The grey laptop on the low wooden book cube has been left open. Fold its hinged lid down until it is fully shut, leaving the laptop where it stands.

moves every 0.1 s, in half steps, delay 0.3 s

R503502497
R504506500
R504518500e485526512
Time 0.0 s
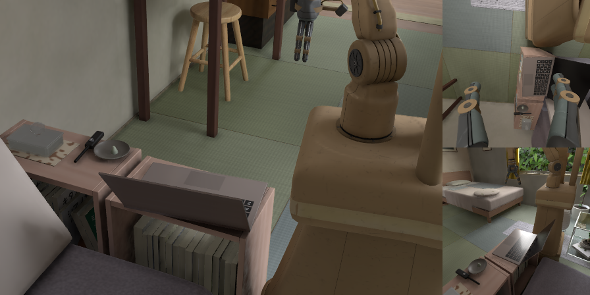C531 R556634598500600500475500403106t500437622i510562623m490562623e574560548

R503532499e486542510
R503544499e486552510
R504554500e484554513
R504554500e484552513
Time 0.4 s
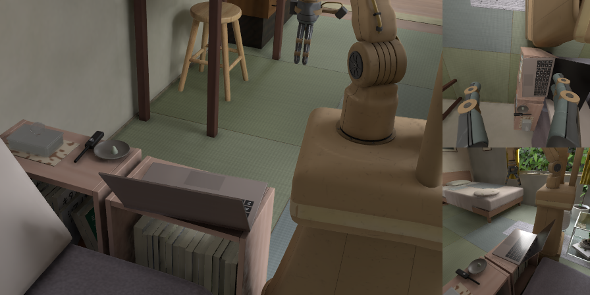C531 R556637597501600500475500403106t500437622i510562623m490562623e574561548

R503544499e486550510
R503544499e486550510
R504542500e486550510
R504540500e486548508
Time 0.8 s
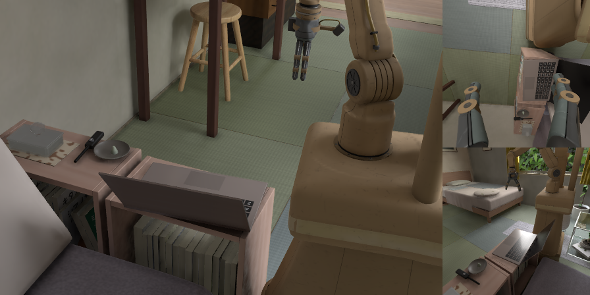C531 R556647598500600500475500403106t500437622i510562623m490562623e574570548

R503540497e486548508
R503542497e486550508
R503542499e486552510
R504534500e486550508
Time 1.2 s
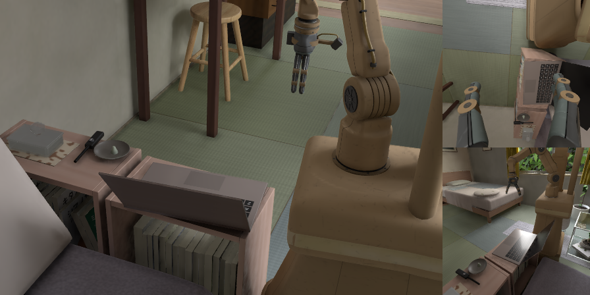C531 R556656598500600500475500403106t500437622i510562623m490562623e574579548

R504522500e489538507
hold
R503504499
hold
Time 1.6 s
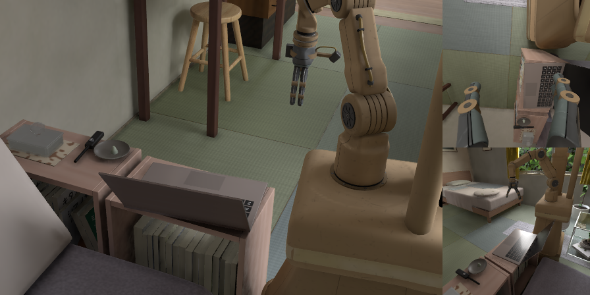C531 R556663597501600500475500403106t500437622i510562623m490562623e574588548

hold
hold
R494506481502516501500t500504500i500496500m500496500
R486506463503536499500t500510500i500490500m500490500
R476506449504552500500t500512500i500489500m500489500
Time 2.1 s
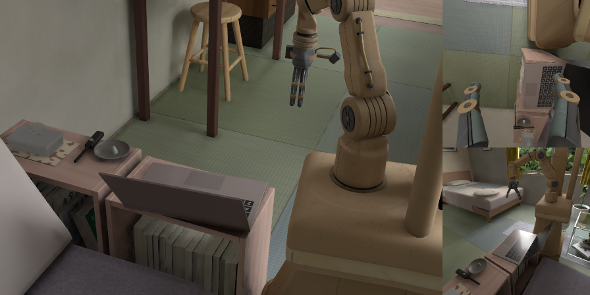C531 R556664598500600500475500403106t500437622i510562623m490562623e574590548

R472508438506564500500t500510499i500489499m500489499
R470510431506568500500t500508499i500490499m500490499
R468510431506570502500t500506500i500489500m500489500
R467510433506570502500t500506500i500488500m500488500
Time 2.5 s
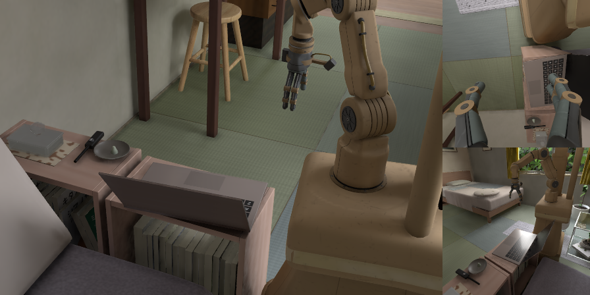C531 R552665591501600503453503412094t500445623i510553624m490553624e573587542

R469510433505570504500t500506500i500488500m500488500
R469508433507570505500t500507500i500488500m500488500
R469508433507568505500t500508500i500488500m500488500
R469510433509568505500t500508500i500488500m500488500
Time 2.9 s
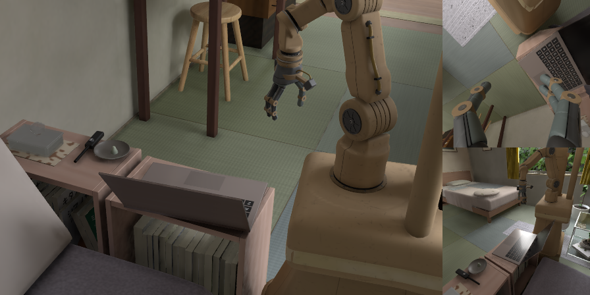C531 R544666576504600507416507447073t500454622i510541623m490541623e572583533

R468512431508570507500t500509500i500495500m500495500
R466510430507572509500t500509500i500495500m500495500
R466512430507574509500t500511500i500497500m500497500
R466514426509576510500t500503499i500496499m500496499
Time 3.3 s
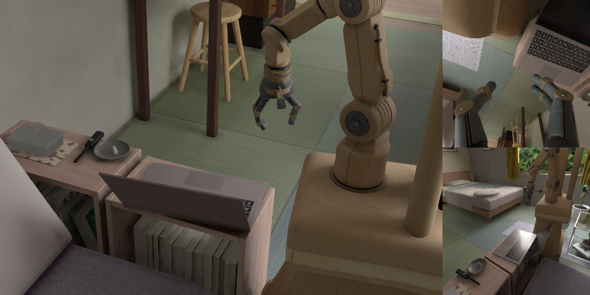C531 R537668562506599512400507496050t500462622i510527623m490527623e572582526

R463514422511578510500t500514496i500487496m500487496
R461514420513582511500t500504500i500499500m500499500
R460516417512584513500t500509498i500495499m500495499
R457520414513588516500t500498502i500506502m500506502
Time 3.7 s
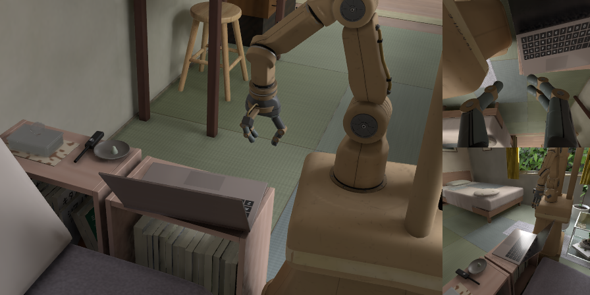C531 R529670546508598516413499549035t500473622i510522623m490522623e569582523

R456522411515590518500t500498501i500504501m500504501
R459526415515586518500
R464528423515580518500
R474528444512564515500
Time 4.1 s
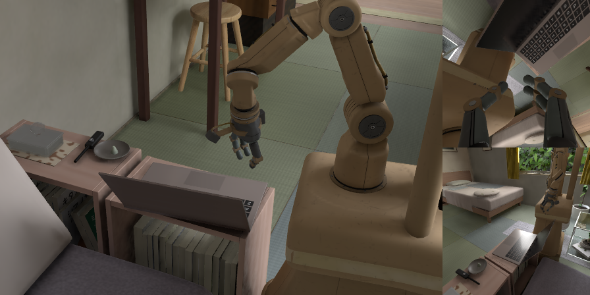C531 R519673529511597522459485590023t500480621i510517622m490517622e559585517

R482524461507546511500
R492516480502524507500
R500508494500508504500
hold
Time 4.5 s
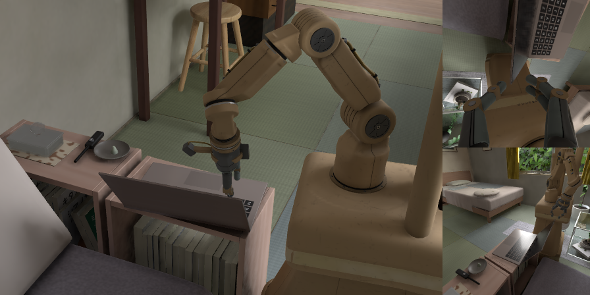C531 R511678513513596526516472595029t500477622i510521623m490521623e549592509

hold
R501522515t500502500i500498500m500498500
R500542528503500499500t500504500i500496500m500496500
R506554536i500496500m500496500
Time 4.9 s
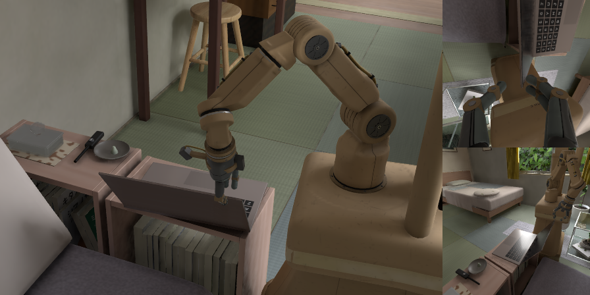C531 R509680510513596527527471592029t500477622i510521623m490521623e547594507

R511560538503498499500t500504500i500496500m500496500
R515556535504498500500t500504500i500496500m500496500
R514548531t500504500i500496500m500496500
R511536523t500504500i500496500m500496500
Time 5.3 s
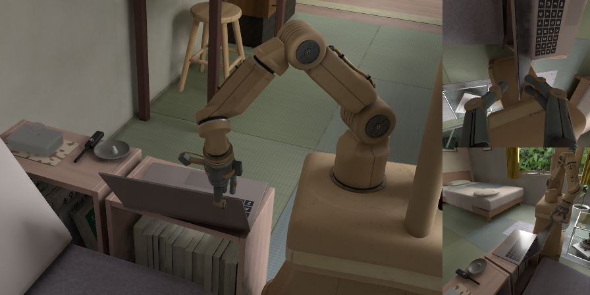C531 R509688515514595527527470591024t500480622i510518623m490518623e543597509

R509524516499500502500t500504500i500496500m500496500
R507512509492500504500t500504500i500496500m500496500
R505504504485500505500t500504500i500496500m500496500
R504500506481500506500t500504500i500498500m500495500
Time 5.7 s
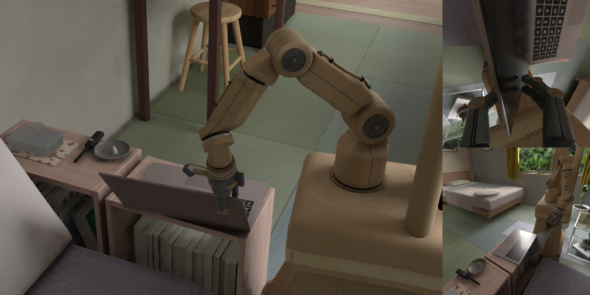C531 R511698522514595529526468591015t500485622i510514623m490514623e538601510

R507498509476500506500t500504500i500501500m500501500
R510496519469500508500t500505498i500495498m500496498
R510492529464500510500t500518491i500483493m500484493
R513488539464500512500t500528482i500472486m500472486
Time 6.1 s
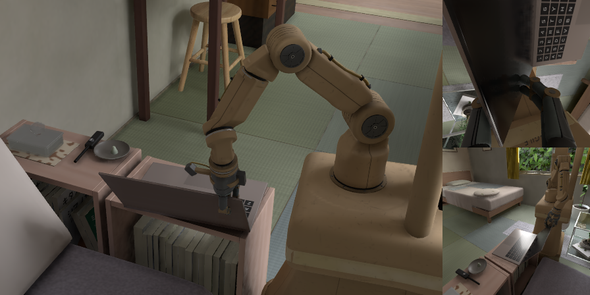C531 R511699523512597520527477594007t500489622i510511623m490511623e539600514

R516488544462500511500t500527481i500468483m500468483
R516492544460500511500t500521485i500467482m500467482
R516496544457500512500i500468482m500468482
R517502547455500511500
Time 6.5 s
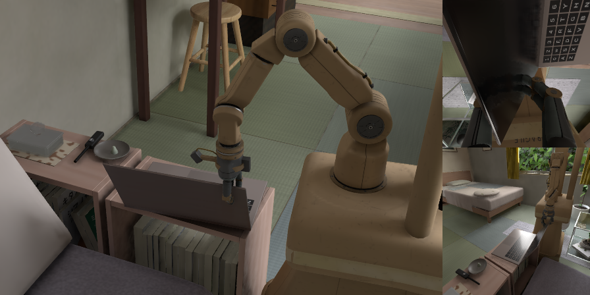C531 R513697528505600500528499596003t500496619i510514623m490514623e544596524

R517508547455500513500t500524482i500471484m500471484
R516514544455500513500
R516520542455500513500
R516526542455500513500
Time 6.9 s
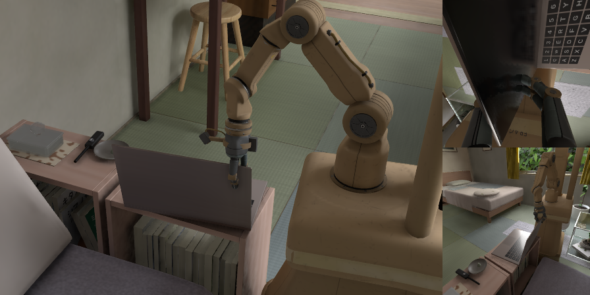C531 R515694537499597475527524593002t500496619i510513623m490512623e548595536

R516532542457500514500
R518538543459500513500
R501502496503500499500
hold
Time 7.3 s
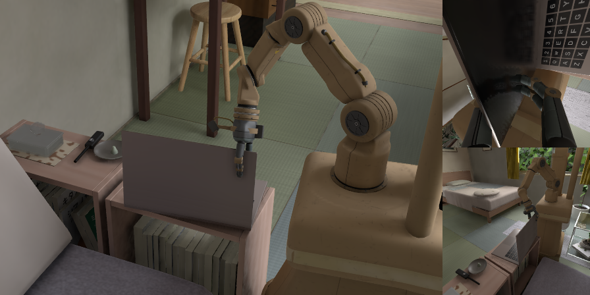C531 R518693548492587451524549583002t500496619i510512623m490512623e550603551

R499498478504500501500
hold
hold
R508500503495500502500
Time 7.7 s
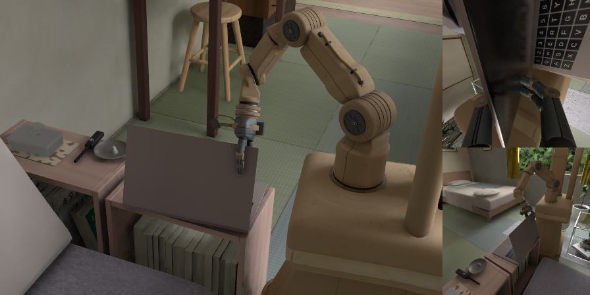C531 R518694551491585448524552582000t500496619i510510622m490510622e551605553

R511504510492500504500
R511508517488500504500
R511514523483500505500m500475486
R512522530479500505500
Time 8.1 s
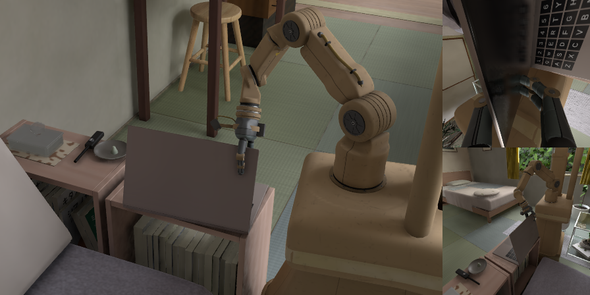C531 R519694551490584446523555580000t500495619i510510622m490510622e551606554

R515528535476500506500t500526481i500476486m500477487
R516530538481500506500
R515530535490500505500
R511524521
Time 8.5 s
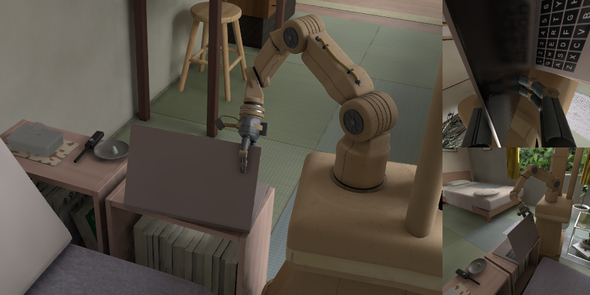C531 R521696555487576437522564573000t500494619i510509622m490508622e552613561

hold
hold
hold
R508516507t500514492i500487494m500488494
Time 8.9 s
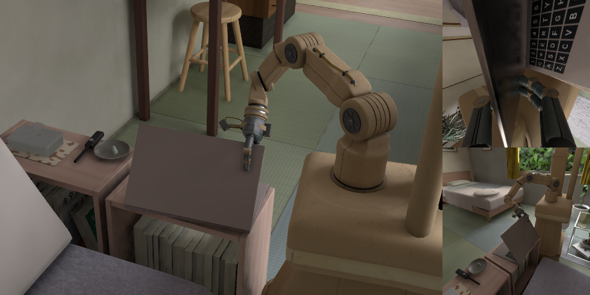C531 R523700562484570430520572567000t500495619i510508622m490508622e554624567

R512526519t500499500i500499500m500499500
R513532524503498497500i500501500m500501500
R513536524508498496500t500499500i500502500m500502500
R511534521511500498500t500499500i500503500m500503500
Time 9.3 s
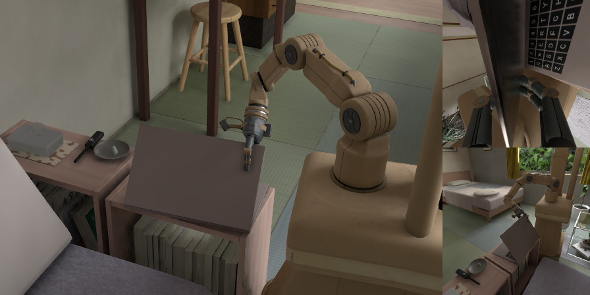C531 R523701564484570430520571567000t500495618i510509622m490508622e555625567

R511528517514500497500t500499500i500504500m500504500
R508516512517500495500t500491502i500510501m500510501
R508502512519500494500t500481503i500515501m500515501
R513486524524500492500t500473502i500519501m500519501
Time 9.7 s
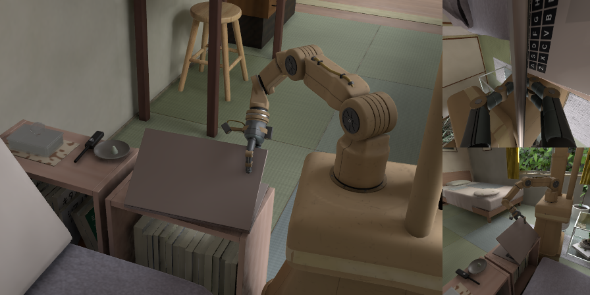C531 R525707570486573433520568570005t500490619i510510622m490510622e556632569

R515472540531500492500t500472500i500520500m500520500
R517466547535500492500t500483500i500518500m500518500
R516474542533500491500t500493500m500513500
R515492535533500491500
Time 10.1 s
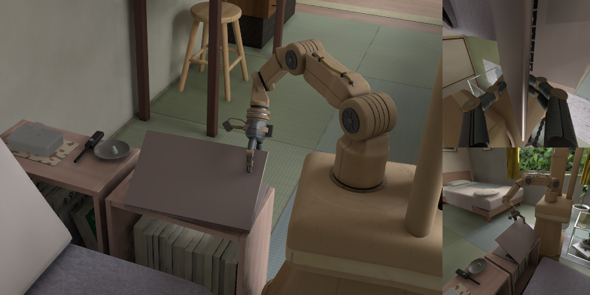C531 R526707574489582444523557579036t500473622i510523623m490523623e556627568

R512510530531500490500
R511530528531500490500
R512548526531500492500i500501500
R511564523528500493500t500504501
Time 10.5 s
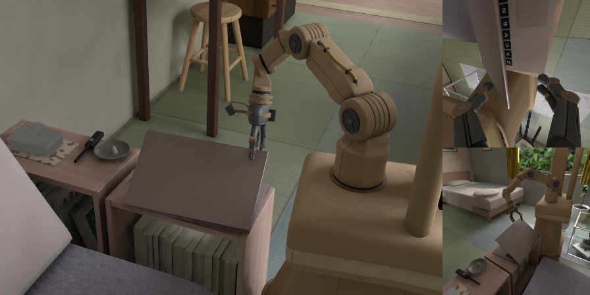C531 R529702585495594466527534590069t500457622i510540623m490541624e556617565

R509570521524498494500t500504501
R508568514519498494500
R507560509515500495500
R507548505510500497500
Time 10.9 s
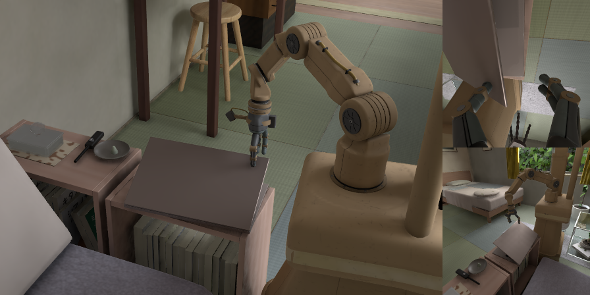C531 R531711591501599487528512595071t500456622i510541623m490542624e554618564

R506536502507500498500
R504526500
R503520497
R503516497
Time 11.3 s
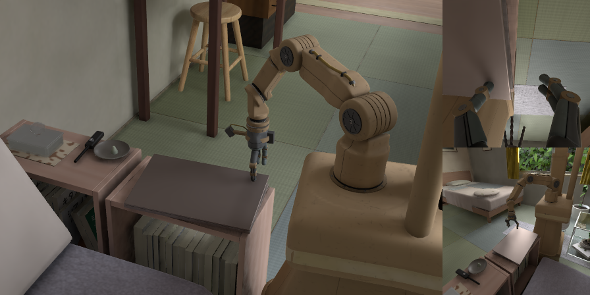C531 R532723595505600497528502596070t500457622i510541623m490542624e552625566

R503514497t500503501
R505514498
R505516498
R504518495
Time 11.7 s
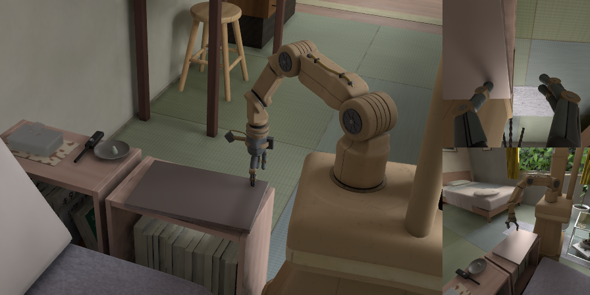C531 R532726595505600498528500596070t500457622i510541623m490542624e551628566

R504522495
hold
hold
R503496497t500501501i500503500m500503500
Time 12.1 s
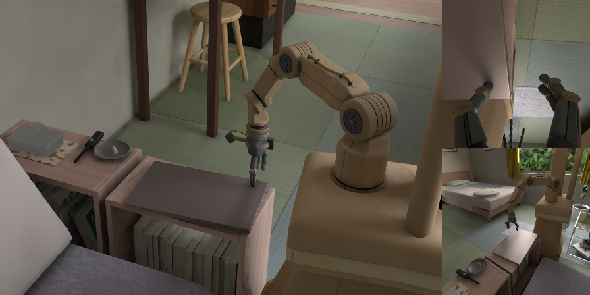C531 R532727595504600497528501596070t500457622i510541623m490542624e552629566

R505466498t500494501i500509500m500509500
R506428496t500486500i500514500m500514500
R507406494t500481500i500517500m500516500
R509402493t500485499i500514499m500513499
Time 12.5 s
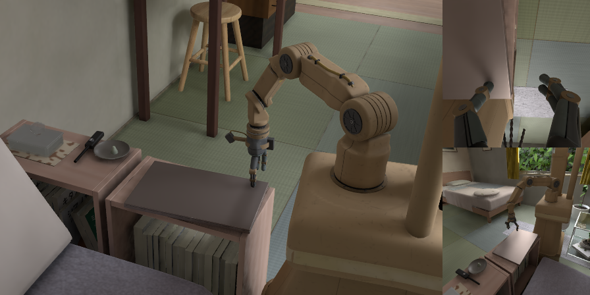C531 R532727595504600497528502596070t500458623i510542623m490542624e552629566

R509408493t500491499m500508499
R507430492i500503500
R507454494
R506478496
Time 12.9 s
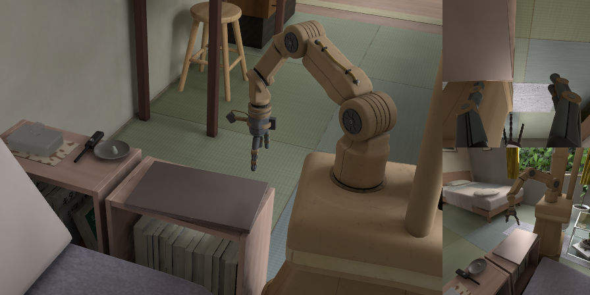C531 R533708595505600499528499596105t500440623i510560623m490559624e554614562

hold
hold
hold
hold
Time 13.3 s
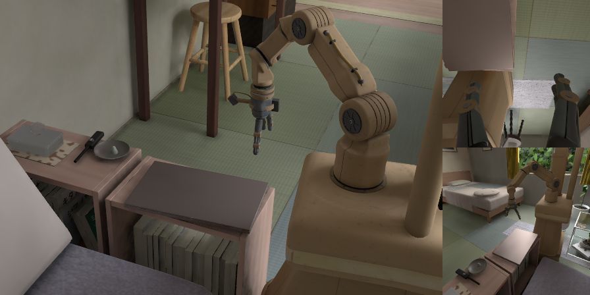C531 R534697594505600499528499596106t500436622i510563623m490563623e556606559

hold
R505502498
R506504496
hold
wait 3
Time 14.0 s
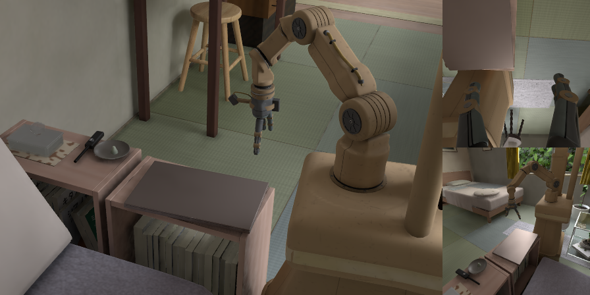C531 R534697594506600499528500596106t500436622i510563623m490563623e557606559

hold
hold
hold
hold
